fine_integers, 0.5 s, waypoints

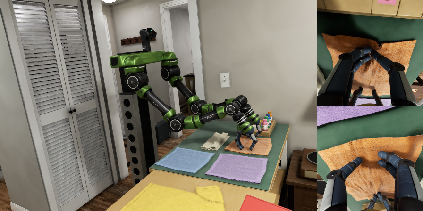R 733 -120 842, 0 0 -100, -100 10 0, 36, tips 0 -27 145, 12 26 147, -12 26 146. L 734 49 841, 0 0 -100, 100 -3 0, 0, tips 0 11 146, 12 -6 147, -12 -5 148. Base. Camera 1072 -1461 1437, -54 81 -22, 84 53 -12
73272,-12007,84225,-21092,23282,-98,3621,0,-2735,14527,1151,2600,14669,-1151,2594,14646,73371,4866,84114,-22546,-21872,8,0,0,1093,14583,1151,-569,14717,-1152,-525,14766,0,0,0

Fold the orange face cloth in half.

73264,-11936,83618,-21094,23286,-96,3601,0,-2721,14619,1151,2614,14664,-1152,2606,14640,73377,4882,83957,-22539,-21869,10,0,0,-1233,13334,1152,1255,13777,-1151,1507,13701,-10,0,0
